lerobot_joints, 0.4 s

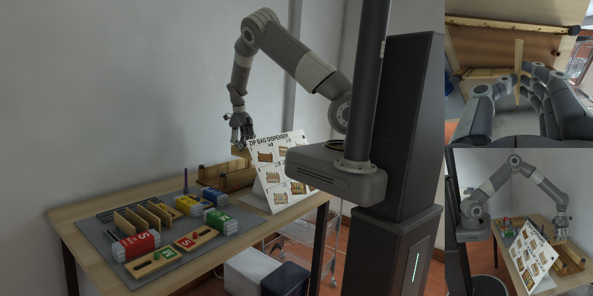R joints -29 46 -44 95 13 58 41, 648 -65 181, 2 -16 -99, 18 -97 16, 0, tips 0 -13 175, 30 10 178, 0 10 177, -30 10 178. Torso joints 764. Base. Camera -404 749 493, 81 -54 -24, -55 -84 2
{"j1.pos": -29.2, "j2.pos": 46.3, "j3.pos": -44.0, "j4.pos": 95.0, "j5.pos": 12.6, "j6.pos": 58.0, "j7.pos": 41.5, "grip.pos": 0, "thumb_x.pos": 0.0, "thumb_y.pos": -13.2, "thumb_z.pos": 175.3, "index_x.pos": 30.3, "index_y.pos": 10.2, "index_z.pos": 177.9, "middle_x.pos": 0.0, "middle_y.pos": 10.4, "middle_z.pos": 177.5, "ring_x.pos": -30.3, "ring_y.pos": 10.3, "ring_z.pos": 177.8, "t1.pos": 763.7, "forward.pos": 0.0, "left.pos": 0.0, "turn_left.pos": 0.0}

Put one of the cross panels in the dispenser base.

{"j1.pos": -14.1, "j2.pos": 52.5, "j3.pos": -40.4, "j4.pos": 84.5, "j5.pos": 13.8, "j6.pos": 59.6, "j7.pos": 32.4, "grip.pos": 0, "thumb_x.pos": 0.0, "thumb_y.pos": 8.1, "thumb_z.pos": 164.7, "index_x.pos": 30.3, "index_y.pos": -1.6, "index_z.pos": 173.0, "middle_x.pos": 0.0, "middle_y.pos": 0.0, "middle_z.pos": 172.8, "ring_x.pos": -30.3, "ring_y.pos": -0.5, "ring_z.pos": 173.1, "t1.pos": 763.7, "forward.pos": 0.0, "left.pos": 0.0, "turn_left.pos": 0.0}
